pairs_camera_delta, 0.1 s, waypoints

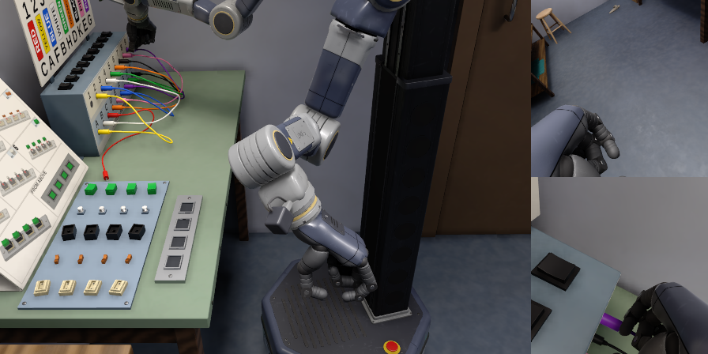R -411 -393 1614, -19 86 46, 6 -46 88, 10, tips 17 29 106, 17 64 108, 7 44 74, -10 40 66, -21 39 59. L 97 178 734, -5 92 39, -100 -7 3, 10, tips 18 -29 106, 18 -65 107, 6 -43 74, -10 -40 66, -22 -39 59. Base. Camera 1531, -4 -81 -58

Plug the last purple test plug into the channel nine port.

R: position x=+11 y=-8 z=-4 rotation rx=+0.0 ry=-0.7 rz=+0.0 grip=+1 thumb thumb_x=+0 thumb_y=+0 thumb_z=+0 index index_x=-1 index_y=+1 index_z=+2 middle middle_x=+0 middle_y=+0 middle_z=+0 ring ring_x=+0 ring_y=+0 ring_z=+0 little little_x=+0 little_y=+0 little_z=-1 | L: position x=-5 y=-1 z=+1 rotation rx=+0.0 ry=+0.1 rz=-0.2 grip=+1 thumb thumb_x=+0 thumb_y=+0 thumb_z=+0 index index_x=+0 index_y=+0 index_z=+0 middle middle_x=+0 middle_y=+0 middle_z=+0 ring ring_x=+0 ring_y=+0 ring_z=+0 little little_x=+1 little_y=-1 little_z=-2 | base forward=+0 left=+0 turn_left=+0.1
